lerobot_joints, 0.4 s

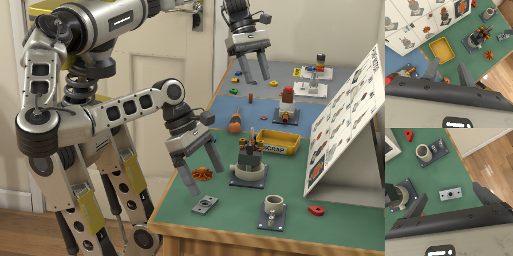R joints 53 56 -63 122 -135 83 63, 459 -224 77, 48 -2 -88, -5 -100 0, 110. L joints 100 64 -96 130 -104 61 36, 429 164 186, 45 -32 -83, -57 -82 0, 46. Torso joints 426. Base. Camera 944 -1324 753, -39 82 -42, 90 43 1
{"right_j1.pos": 52.6, "right_j2.pos": 55.8, "right_j3.pos": -63.0, "right_j4.pos": 122.0, "right_j5.pos": -135.3, "right_j6.pos": 82.9, "right_j7.pos": 63.0, "right_grip.pos": 100, "left_j1.pos": 99.7, "left_j2.pos": 64.5, "left_j3.pos": -96.4, "left_j4.pos": 129.7, "left_j5.pos": -104.0, "left_j6.pos": 60.6, "left_j7.pos": 35.6, "left_grip.pos": 41, "t1.pos": 426.1, "forward.pos": 0.0, "left.pos": 0.0, "turn_left.pos": 0.0}

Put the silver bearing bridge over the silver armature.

{"right_j1.pos": 51.3, "right_j2.pos": 55.7, "right_j3.pos": -63.6, "right_j4.pos": 121.5, "right_j5.pos": -136.9, "right_j6.pos": 81.6, "right_j7.pos": 63.4, "right_grip.pos": 100, "left_j1.pos": 99.8, "left_j2.pos": 64.3, "left_j3.pos": -96.4, "left_j4.pos": 130.0, "left_j5.pos": -104.5, "left_j6.pos": 61.4, "left_j7.pos": 37.4, "left_grip.pos": 41, "t1.pos": 426.0, "forward.pos": -0.2, "left.pos": 0.0, "turn_left.pos": 0.0}
